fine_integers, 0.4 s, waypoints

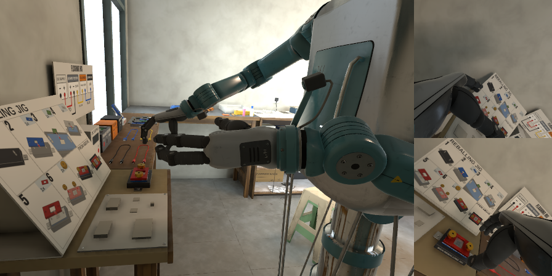R 507 -288 122, 28 2 -96, 96 2 28, 60, tips 15 9 124, 24 84 125, 6 85 125. L 382 103 257, 60 -80 -1, -78 -59 21, 96, tips 15 12 123, 21 -106 124, 4 -106 125. Camera 374 492 347, -4 -97 -25, -100 2 6
50742,-28815,12246,20541,20961,3153,6017,1503,917,12419,2407,8404,12500,639,8464,12514,38244,10291,25729,16995,-6384,15138,9600,1515,1194,12311,2122,-10563,12425,405,-10617,12530

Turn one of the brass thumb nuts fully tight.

46775,-27827,15421,18318,20913,5146,6050,1466,977,12424,2416,8454,12508,636,8520,12512,38234,10276,25736,17000,-6386,15136,9600,1514,1192,12312,2123,-10561,12426,405,-10614,12531
